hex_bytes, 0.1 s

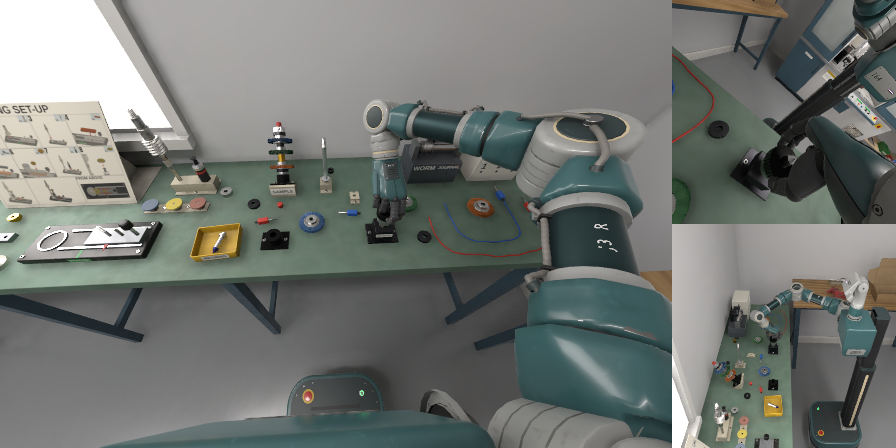R 139 447 384, 1 100 0, 15 -1 -99, 43, tips 15 16 124, 24 73 125, 6 75 125, -10 40 63, -21 40 56. Base. Camera 558, 0 80 60, 100 0 0

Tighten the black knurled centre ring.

7FD7FA80081B800A82B4F8008008008008008008008008008008008007FA7FD7EB800800800
